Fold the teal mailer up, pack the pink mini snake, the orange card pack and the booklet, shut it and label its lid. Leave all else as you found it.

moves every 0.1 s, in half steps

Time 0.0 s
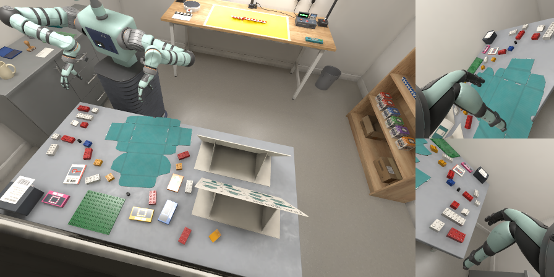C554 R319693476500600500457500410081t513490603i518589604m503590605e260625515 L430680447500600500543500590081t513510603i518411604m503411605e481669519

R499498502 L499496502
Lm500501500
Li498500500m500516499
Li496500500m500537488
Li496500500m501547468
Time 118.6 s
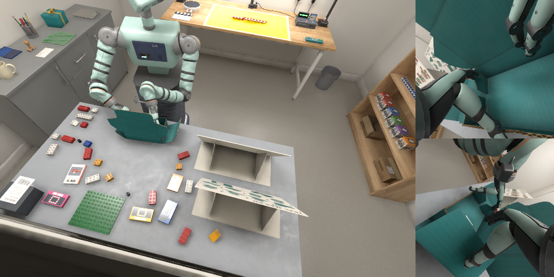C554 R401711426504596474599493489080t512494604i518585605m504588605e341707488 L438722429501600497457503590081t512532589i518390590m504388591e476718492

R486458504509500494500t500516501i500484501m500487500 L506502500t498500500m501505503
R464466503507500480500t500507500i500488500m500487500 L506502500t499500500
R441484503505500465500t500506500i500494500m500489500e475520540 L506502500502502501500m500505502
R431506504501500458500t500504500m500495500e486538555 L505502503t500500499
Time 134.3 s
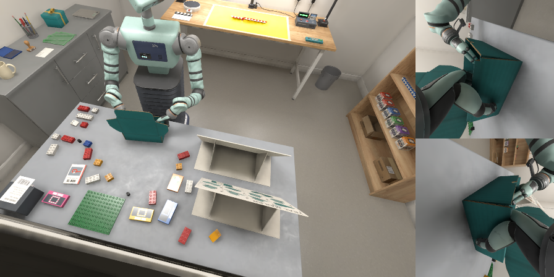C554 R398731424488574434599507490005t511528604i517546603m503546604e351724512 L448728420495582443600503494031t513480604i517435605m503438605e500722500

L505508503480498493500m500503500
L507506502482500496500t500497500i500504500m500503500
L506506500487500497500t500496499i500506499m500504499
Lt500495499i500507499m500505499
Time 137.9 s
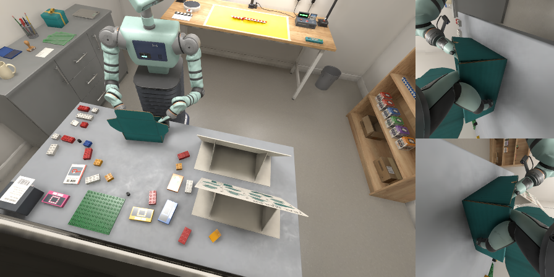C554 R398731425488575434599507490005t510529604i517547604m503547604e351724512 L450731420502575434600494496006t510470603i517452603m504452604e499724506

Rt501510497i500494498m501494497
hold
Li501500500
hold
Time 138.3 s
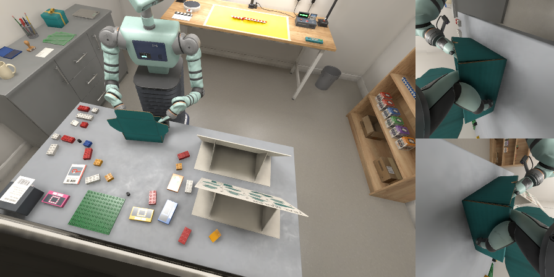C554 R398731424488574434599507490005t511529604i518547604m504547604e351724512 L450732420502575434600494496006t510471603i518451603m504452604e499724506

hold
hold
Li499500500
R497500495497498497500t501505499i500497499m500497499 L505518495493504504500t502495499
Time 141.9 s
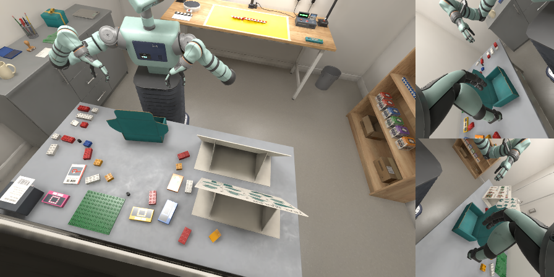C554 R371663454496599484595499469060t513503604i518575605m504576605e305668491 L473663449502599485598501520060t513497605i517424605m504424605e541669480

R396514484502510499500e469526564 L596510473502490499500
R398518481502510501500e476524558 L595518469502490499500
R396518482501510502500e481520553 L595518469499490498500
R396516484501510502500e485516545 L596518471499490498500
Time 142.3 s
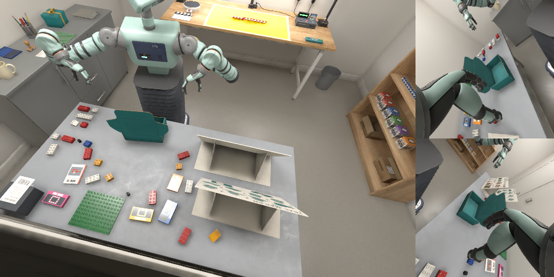C554 R349667450495599486593499462060t513503604i518575605m504576605e300673505 L494667442503599486596501528060t513497605i517424605m504424605e548673491

R396516482501512502500e491516536 L596518471501488498500
R396518482501512502500e495514528 L595518469501488498500
R398518483501510502500e495510522 L595518469499490498500
R429512488501508502500e497504511 L567514478499492498500
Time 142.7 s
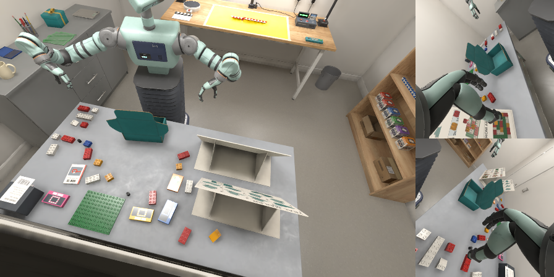C554 R327671446495599487589499455060t513503604i518575605m504576605e298676512 L515671436504599487594501535060t513497605i517424605m504424605e550676497

R470504495e499502502 L527506493
L506500500
R499498502
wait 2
L501498502
R499498502
L501496504
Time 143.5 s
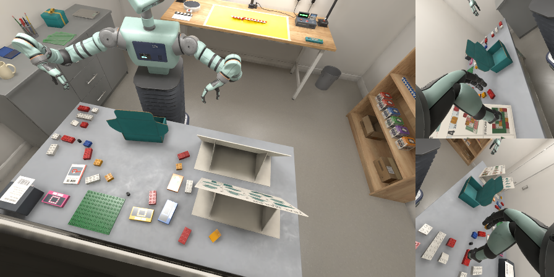C554 R325672446493599487589500454060t513503604i518575605m504576605e298676512 L516672435505599487593500536060t513497605i517424605m504424605e551676498

hold
hold
hold
B503499506
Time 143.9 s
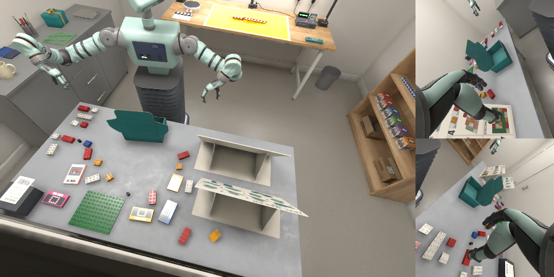C554 R325672445493599487589500454060t513503604i518575605m504576605e298676513 L517671435505599487593500536060t513497605i517424605m504424605e551676498

B508497519
B516494535
B522491550
B527490560
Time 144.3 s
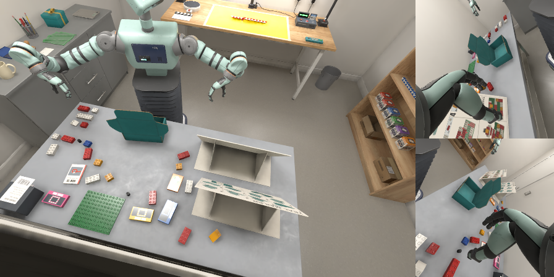C554 R335672426495599486594500466060t513503604i518575605m504576605e299676493 L527672440507599488588500547060t513497605i517424605m504424605e552676504

B529490565
B529490564
B526491559
B522492549
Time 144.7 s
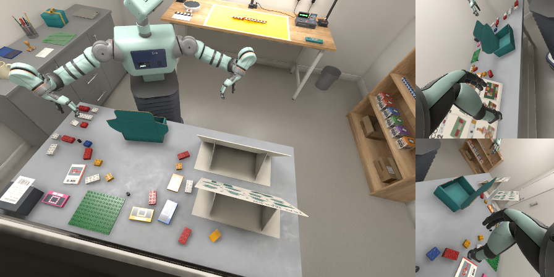C554 R355672398498599486599500484060t513503604i518575605m504576605e308676457 L541672448509599490578500563060t513497605i517424605m504424605e554676517

B516494536
B508497520
hold
hold
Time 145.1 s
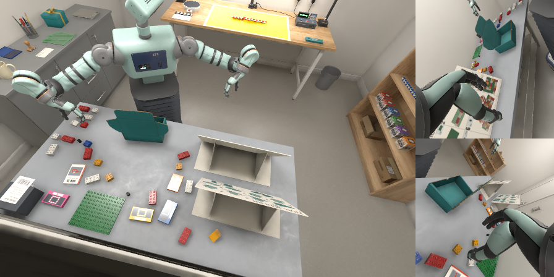C554 R362672392499599485599500489060t513503604i518575605m504576605e313676445 L545671451509599490574500567060t513497605i517424605m504424605e554676523

hold
hold
L501500496
hold
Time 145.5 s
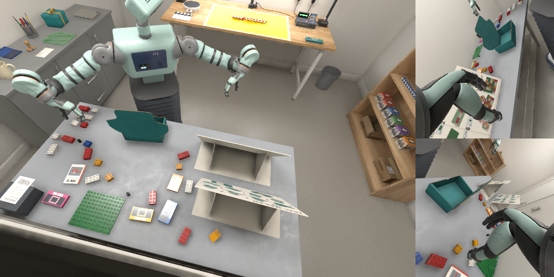C554 R362672392498599485599500489060t513503604i518575605m504576605e313676445 L545672451509599490574500567060t513497605i517424605m504424605e554676522

hold
hold
R499498504 L499498504
R500508500e482486509 L500508500e509486518
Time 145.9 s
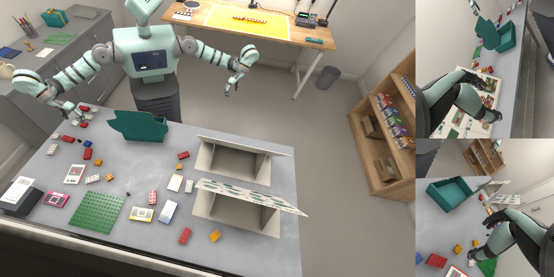C554 R362672392499599485599500489060t513503604i518575605m504576605e313676445 L545672451509599490574500567060t513497605i517424605m504424605e554676522

R499524498e464476520 L499524498e518474537
R500538500502500499500e464484522 L500538500502500499500e518482539
R500548500e472496518 L500548500e513494534
R500552500500500500500e479508516 L502552499501500502500e509508527
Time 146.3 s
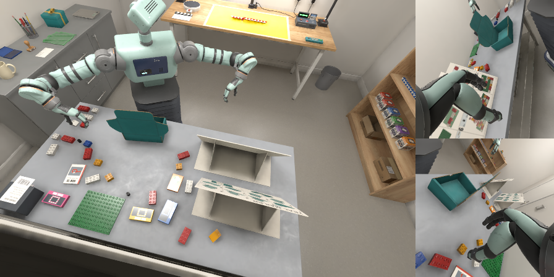C554 R362683392498599487599500489060t513503604i518575605m504576605e305673450 L545682450509599491574499567060t513497605i517424605m504424605e558673530

R500544500e487516507 L501544502e506516517
R499538502e491522504 L499538502e505520511
R499534504e494526502 L499534502e504524507
R499530504e496526499 L499530504e503524503
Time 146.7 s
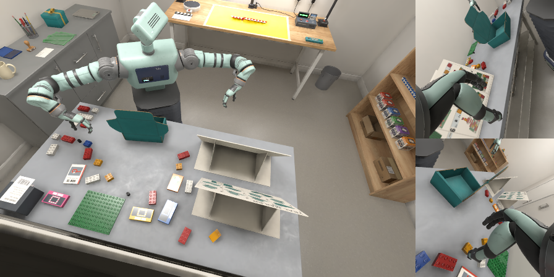C554 R362692391498599486599500489060t513503604i518575605m504576605e303678452 L545692450509599491574499567060t513497605i517424605m504424605e559677533

R499532502e498528499 L499532504e503528503
R499530502e497530497 L499530502e502530501
R499524504e499532496 L499524504e504530499
R500514506e500530494 L499516504498500499500e503528497
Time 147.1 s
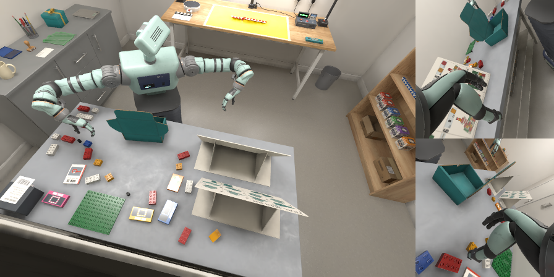C554 R362699392498599486599500489060t513503604i518575605m504576605e302685451 L545699451509599491574499567060t513497605i517424605m504424605e560684534

R497500505498500501500e499510498 L497500505e501508504
R497494505e499498502 Le501496502
Re499496502
hold
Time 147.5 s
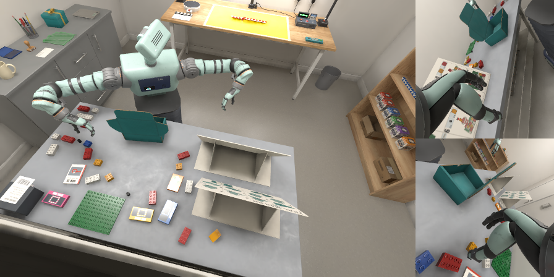C554 R362698392498599485599500489060t513503604i518575605m504576605e302687452 L545698451510599490574500567060t513497605i517424605m504424605e560686534

hold
R489506466500524500500t500498500i500503500m500502500
R476510432500548500500t500492500i500508500m500508500
R473512420499556498500i500508500
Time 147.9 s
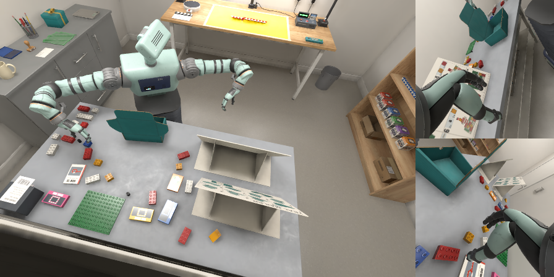C554 R359700382495599487594500467069t513498605i518580605m504580605e302685451 L545698451510599490574500567060t513497605i517424605m504424605e560685534

R473512420499558498500
R471512421498558501500 L501498504
R473510422498556501500
R479508437498546501500
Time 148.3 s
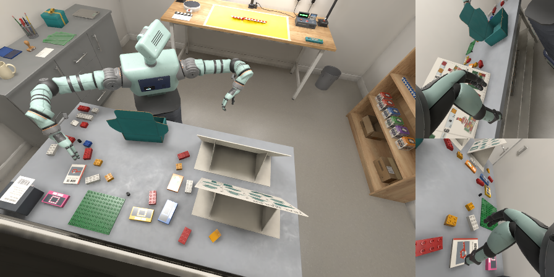C554 R353703365491599490572500431076t513495604i518584605m504583605e305677447 L545698451509599490574500567060t513497605i517424605m504424605e560686534

R483506453498534501500
R479504460498530501500e515460488 L499498502
R477504459498534501500e510532468
R477508442498544501500e517564446
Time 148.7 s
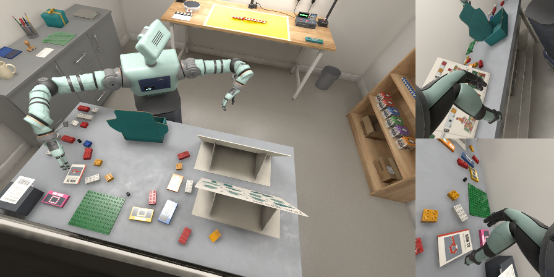C554 R349705355488599493552500415076t513495604i518584605m504583605e308673443 L545698451509599490574500567060t513497605i517424605m504424605e560686534

R478512425498552501500e533552436 Le499494498
R475512420498556501500
R475510420498558501500
R475510420498558501500
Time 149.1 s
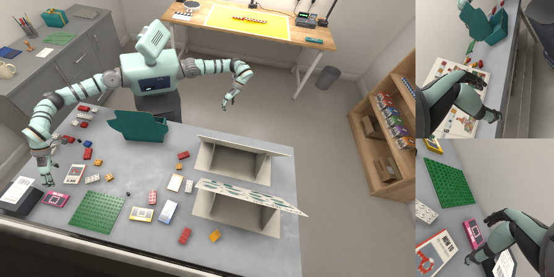C554 R343708337487599499512500401076t513495604i518584605m504583605e316682428 L545698451510599490574500567060t513497605i517424605m504424605e560685535

R473512420498556501500
R474516426499552502500
R480520439499544502500
R489524468499526502500
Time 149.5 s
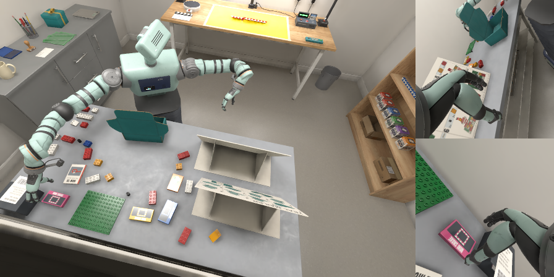C554 R338712322488599504477501403076t513495604i518584605m504583605e332686414 L545698451510599490574500567060t513497605i517424605m504424605e560685535

R496526493
R499514502
hold
hold
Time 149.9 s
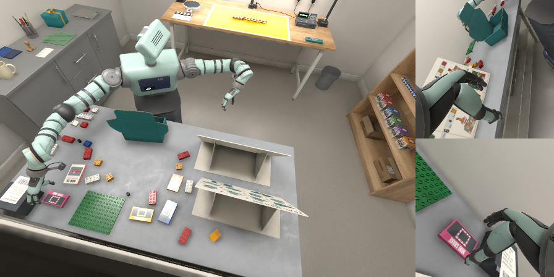C554 R338715321487599504475500403076t513495604i518584605m504583605e333688414 L545698451509599490574500567060t513497605i517424605m504424605e560685535

R501500502
hold
R501504502
R501526502500498500500
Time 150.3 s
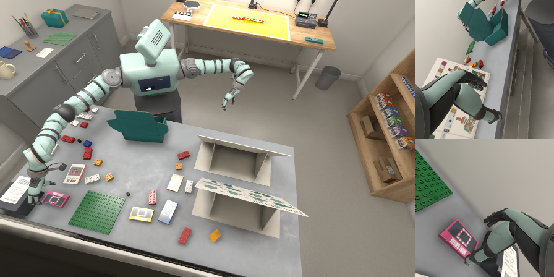C554 R338717321487599503475500403076t513495604i518584605m504583605e333688414 L545698451509599490574500567060t513497605i517424605m504424605e560685535

R502548501500494500500
R502554501500494500500
R501548502499496498500
R501538502
